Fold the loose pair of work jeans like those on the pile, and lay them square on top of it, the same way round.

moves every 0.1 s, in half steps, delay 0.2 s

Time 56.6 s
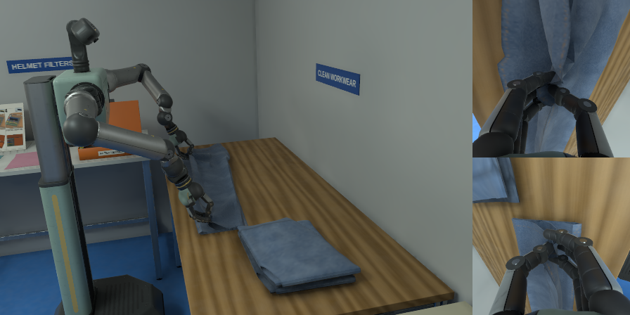C519 R461678604547588510414548481000t500497642i523497642m500513648r477499643e376579552 L428675777546588510586452519000t500503642i523499643m500486647r477498644e366574830

R486506497504500478500e476494495 L477508493505502476500r500504498e431544519
R490504498504500482500 L482506498503500484500e446530514
R492504498505500487500 L490504498501500486500m500517494e462526507
R494504499504500489500 L491504492501502486500e482526500
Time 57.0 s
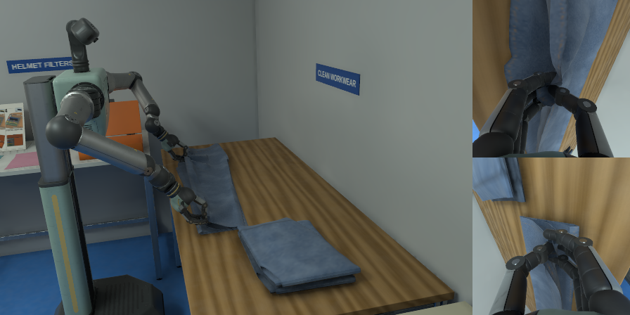C519 R458679603562577513425564483000t500497642i523497642m500513648r477499643e366579550 L422677776562577514575436517000t500503642i523500643m500486647r477498643e351585835

R493504496502500488500 L488502500503500486500e491532496
R490504498502500488500 L488502500501500486500
R488508498503500486500 L485506503503500486500
R490508498503500486500 L485510503503500484500
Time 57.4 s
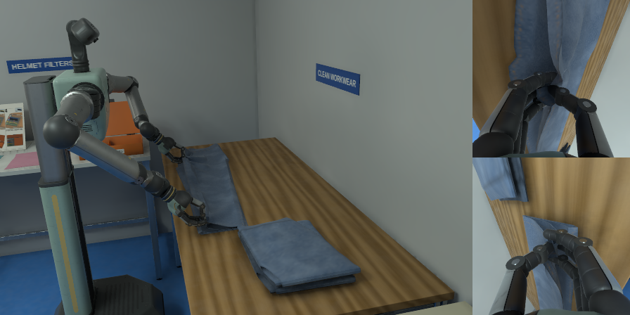C519 R457680602570570515432571485000t500497642i523497642m500513648r477499643e365579550 L419678775569571515569429516000t500503642i523501643m500486647r477498643e347593835

R491508496503500486500e520500500 L485510503503500484500
R490508498503500486500e528504504 L483510503505498485500e509564477
R488510498503500486500 L483510503505498485500e493566476
R492506498502500488500 L485510503503498486500e489548483
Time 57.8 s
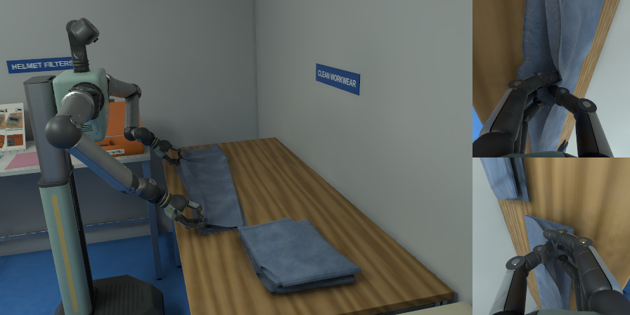C519 R456681602576563516438577486000t500497642i523497642m500513648r477499643e367579550 L416680775575564516563423514000t500503642i523501643m500486647r477498643e350601832

Le494522491
hold
L498498502
hold
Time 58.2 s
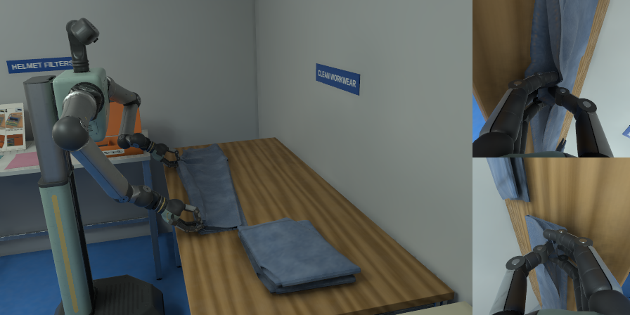C519 R454683602580557518444582487000t500497642i523497642m500513648r477499643e371581551 L414682775580558518556418513000t500503642i523501643m500486647r477498643e349610828

hold
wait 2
R497496505 L498496508
R496496509 L498496512e482490509
R498496512 L498496512e478492510
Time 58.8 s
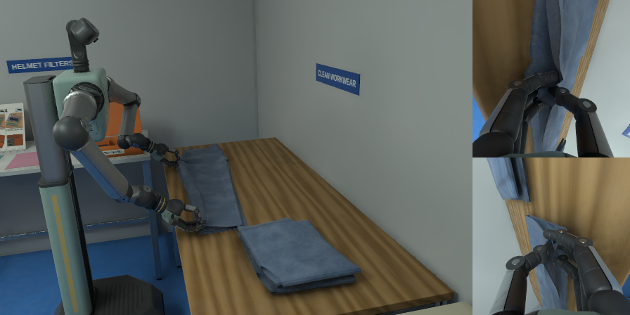C519 R454683602580558517444582487000t500497642i523497642m500513648r477499643e371581551 L414682775580558518556418513000t500503642i523501643m500486647r477498643e349611828

R498496510 L498496510e480494506
Rt500508496i500503501m500486495r500501500 Lt500491496i500498501m500513496r500501500e483496505
R498496502t500499500i500509503m500492497r500506502 L497496504t500501500i500493503m500508498r500495502
Rt500492503i500513504m500497498r500510503 Lt500508503i500489504m500503499r500492503
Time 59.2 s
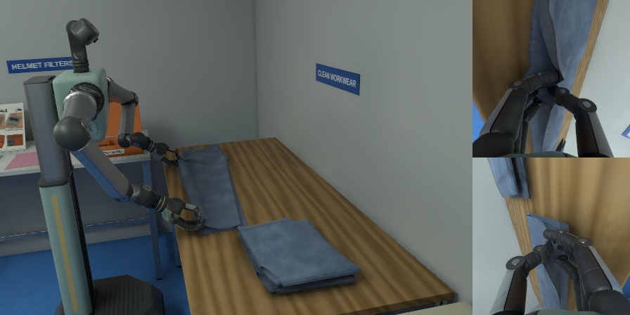C519 R454683603580558517444582487000t500497642i523497642m500513648r477499643e371581551 L414682777580557518556418513000t500503642i523501643m500486647r477498643e345609830

Rt500490503i500512503r500510503 Lt500509503i500490503r500492503
Rt500490503i500510503m500497498r500508502 Lt500509503r500493502
Rt500492502 Lt500507502m500502499
Rt500495501i500504501m500501500r500504501 Li500496500m500498499r500496500e492504500
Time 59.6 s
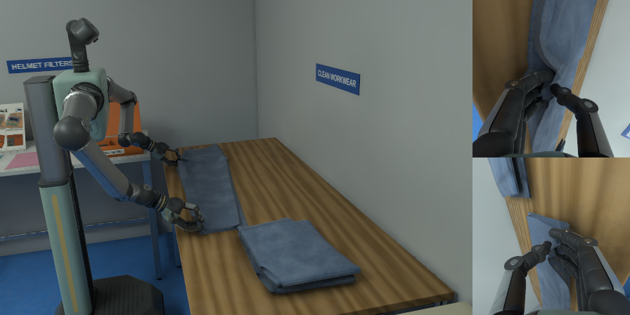C519 R454682604580558517444582487003t500492644i523507645m500512647r477507645e371581551 L414681778580557518556418513003t500508644i523493646m500488647r477492646e343608830

Rt500498500i500502500m500502500 Lt500503500m500498500r500498500
hold
R498496500t500499500m500502501r500502500 Lm500498501
Rt500498500i500503500m500504501r500503500 L498498500t500502499i500497500m500497500r500497499e490504500
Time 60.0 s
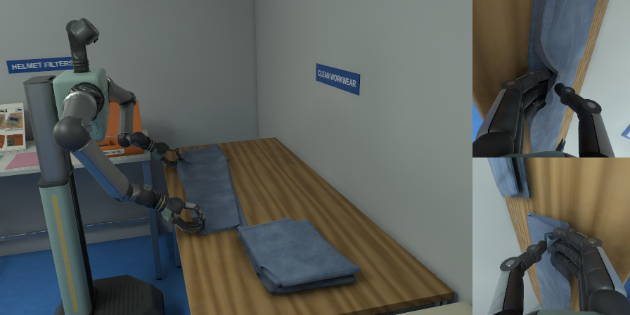C519 R454682604580558517444582487009t500485645i523513647m500512646r477513647e371581551 L414681778580558518556418513009t500515646i523488646m500488646r477487647e342609830

Rm500503500 Lt500502500m500497500r500497500e486504499
Rt500498500i500502500 Lr500498500
Lt500502500i500498500m500498500r500499500
R498498502t500497500i500503500m500503500r500503500 Lt500504500i500497500m500497500r500497500
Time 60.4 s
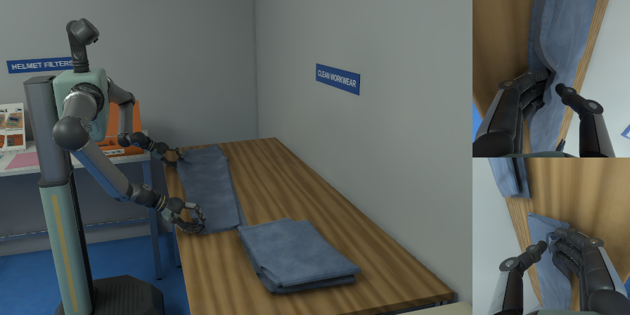C519 R454682604580558517444582487014t500484645i523515647m500515647r477515647e371581551 L414681778580558518556418513013t500516645i523485646m500486647r477485646e341609830

Rt500497500 L498498502m500497500e492502500
Le488504500
Lt500501500
hold
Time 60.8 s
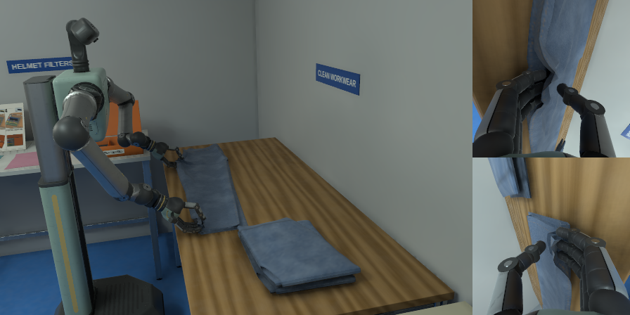C519 R454682604580558517444582487018t500481645i523517647m500517646r477517647e371581551 L414681778580558518556418513019t500519645i523483646m500483647r477482647e340609831

Rt500499500i500501500m500501500r500501500 L498498500t500501500i500498500m500498500r500498500
R498496500t500497500i500503500m500503500r500503500 Lt500503500i500497500m500497500r500497500
Rt500499500i500501500m500501500r500501500 L496496499t500502500i500498500m500498500r500499500
R490494498499500504500t500497500i500503500m500503500r500503500e493490496 L492494500499500504500t500503500i500497500m500497500r500498500
R482490498498500510500t500499500i500501500m500501500r500501500e484480497 L486490499498500510500m500499500e486482509
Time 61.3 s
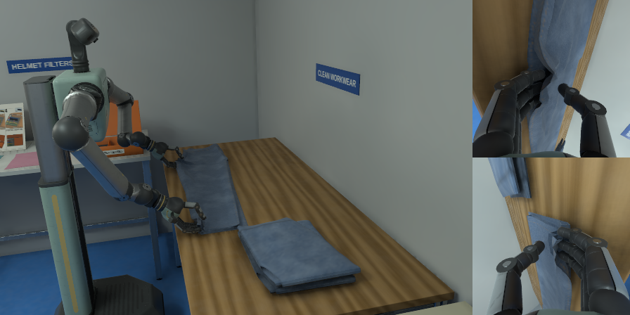C519 R454682603580558517444582487023t500479645i523520647m500520647r477520647e370580551 L414681778580558518556418513024t500521645i523480646m500480647r477480647e339610831

R474486497498500512500t500496500i500503500m500503500r500503500e473476494 L480486496498500512500t500503500i500497500m500497500r500497500
R468484496498500512500t500499500i500501500m500501500r500501500 L476484495498500512500t500501500i500499500m500499500r500499500
R475480495500500512500t500496500i500503500m500503500r500503500 L480482496498502512500t500503500i500497500m500497500r500497500
R476482497500502512500t500499500i500501500m500501500r500501500 L484482497498502512500t500501500i500499500m500499500r500499500
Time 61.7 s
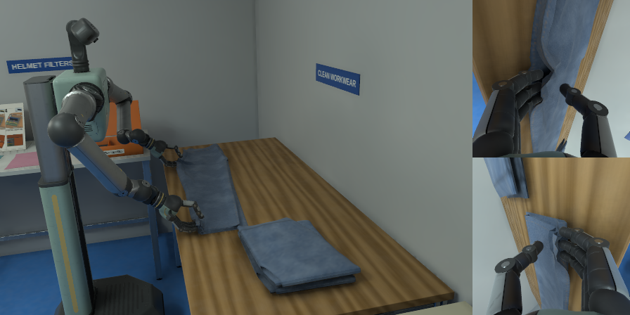C519 R450681603576563517439578486026t500477645i523521647m500521647r477521647e367577550 L411679777576562517561422514028t500524645i523478646m500478647r477478647e337607832

R484482501500504512500t500497500i500503500m500503500r500503500 L493482496500504512500t500502500i500498500m500498500r500498500
R491484504501506515500 L499482494501506515500t500502500
R495484505503506515500t500499500i500501500m500501500r500501500 L501484494501508515500
R496484507502506513500t500498500i500501500m500502500r500501500 L500486490502508513500i500498500m500499500r500498500
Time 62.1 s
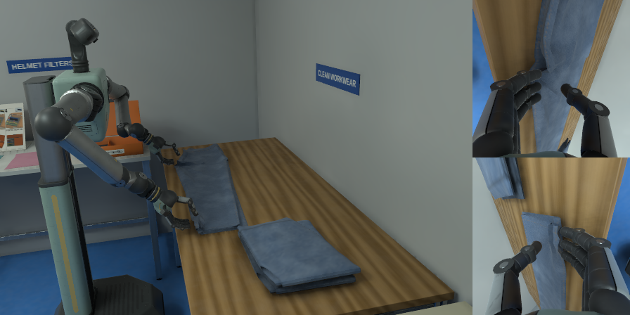C519 R446677602571569515432572487031t500475645i523524647m500523647r477523647e360572549 L408676776571569515568428514032t500525645i523476646m500476647r477476647e333600835

R494486509502506511500m500501500 L497490493502506511500i500499500m500499500
R494486509502504509500 L498492491500506510500r500499500
R496486509502504509500 L495492495500506512500
R495486513502506511500i500501500m500501500r500501500 L496490497502506513500t500501500i500499500m500499500r500499500
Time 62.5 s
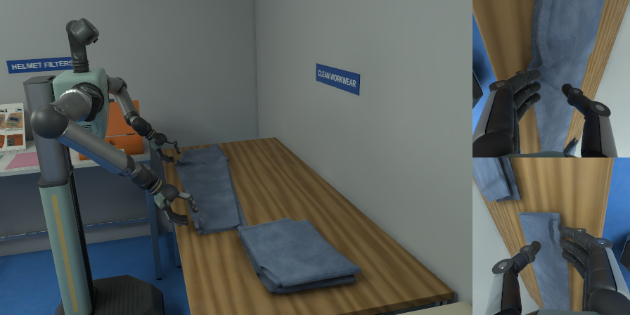C519 R445674604564575513425566492035t500473645i523525647m500525647r477525647e358571549 L409673775565575513574434509034t500527645i523475647m500475647r477474647e330590837

R492484517502506513500 L500488498503506513500
R494480519502506513500 L504486499503506515500
R494478521502506513500t500499500i500501500m500501500r500501500 L507484497505508515500t500501500i500499500m500499500
R490472531503508517500 L510478492504508519500t500501500
